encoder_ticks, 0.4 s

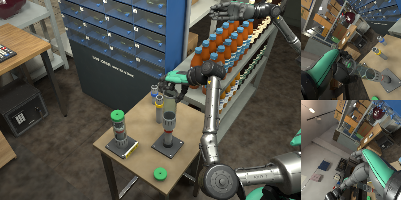R joints 78 37 -31 97 -86 44 -98, 575 -45 534, -8 99 12, 99 9 -6, 96, tips 15 -12 123, 21 106 124, 4 106 125, -13 107 122, -28 104 102. L joints 89 57 -51 112 50 -94 36, 570 272 322, 19 23 -95, -98 0 -20, 52, tips 15 -12 124, 24 -78 126, 7 -80 125, -10 -43 56, -22 -41 51. Torso joints 206. Camera 102 839 996, 51 -51 -69, -71 -70 -2
2933,2470,1699,3150,1067,2548,930,96,15,-12,123,21,106,124,4,106,125,-13,107,122,-28,104,102,3057,2696,1467,3317,2615,980,2462,52,15,-12,124,24,-78,126,7,-80,125,-10,-43,56,-22,-41,51,206

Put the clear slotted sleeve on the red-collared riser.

2933,2470,1699,3150,1067,2548,930,96,15,-12,123,21,106,124,4,106,125,-13,107,122,-28,104,102,3046,2701,1465,3325,2610,988,2468,37,16,-22,124,23,-73,125,6,-76,124,-10,-43,56,-21,-41,52,206
